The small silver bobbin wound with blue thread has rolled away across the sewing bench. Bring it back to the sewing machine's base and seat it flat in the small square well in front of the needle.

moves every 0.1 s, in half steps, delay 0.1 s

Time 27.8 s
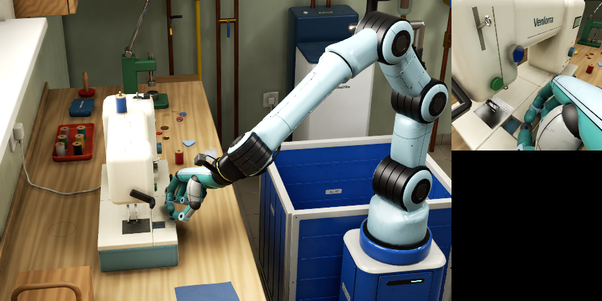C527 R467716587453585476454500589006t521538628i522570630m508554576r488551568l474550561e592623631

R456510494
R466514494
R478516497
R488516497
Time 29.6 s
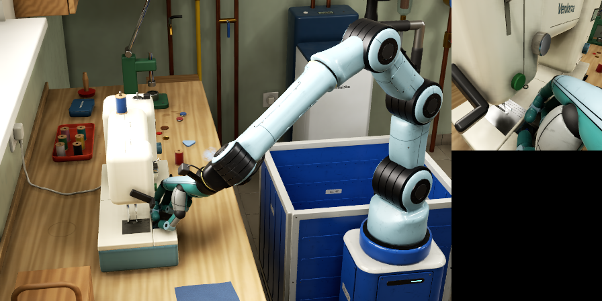C527 R460721586453585476454500589010t521536628i522573630m508553578r488550569l475549562e586626628

Rt500500499m500500507r500497505l500498507
R500494500t500501500m500499506r500497504
R502484500m500500503r500498504l501499505
R514472501m500500502
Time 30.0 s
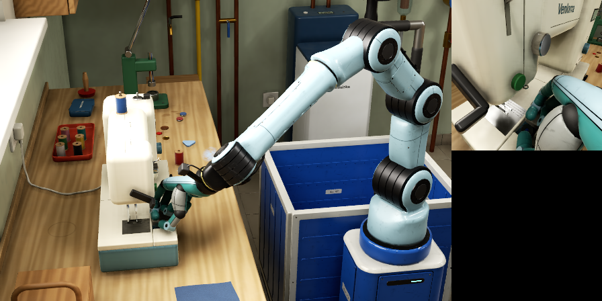C527 R460720586453585476454500589011t521536628i521576630m508552586r488546575l474547569e586626628

R534460504m500500502r500500502
R562448508r500501502
R586436512
R600432513r500501502
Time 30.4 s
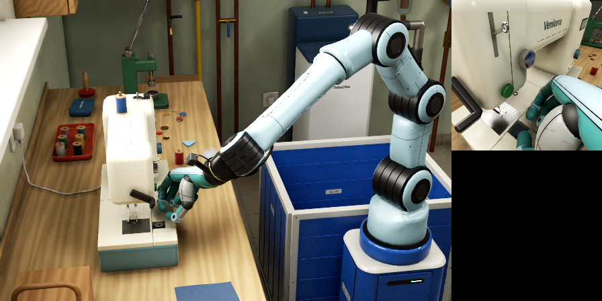C527 R468712587453585476454500589011t521536628i521576630m508552588r488547578l475547571e594622633

R600434513
R586444510
R562458508
R538474505499500498500
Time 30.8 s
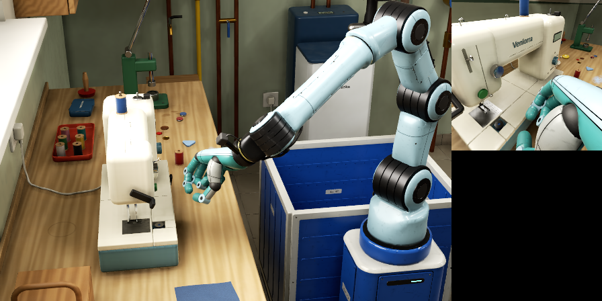C527 R483702589452584476454500589011t521536628i521576630m508552588r488548579l475547571e607618640

hold
hold
hold
hold
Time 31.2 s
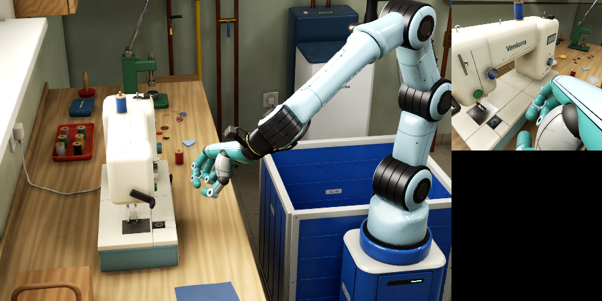C527 R485701590453585475454501589011t521536628i521576630m508552588r488548579l475547571e609617642

hold
hold
hold
hold
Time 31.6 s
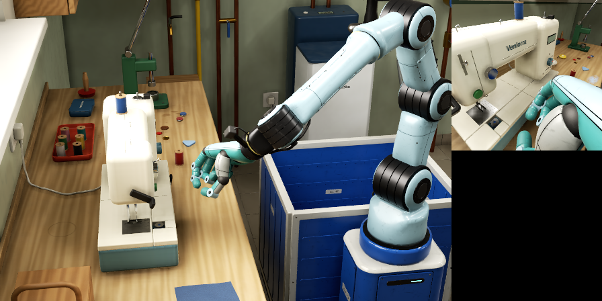C527 R485701590453585475454501589011t521536628i521576630m508552588r488548579l475547571e609617642

hold
hold
hold
hold
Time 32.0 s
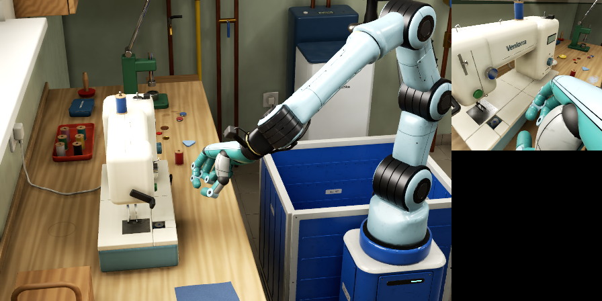C527 R485701590453585475454501589011t521536628i521576630m508552588r488548579l475547571e609617642

done
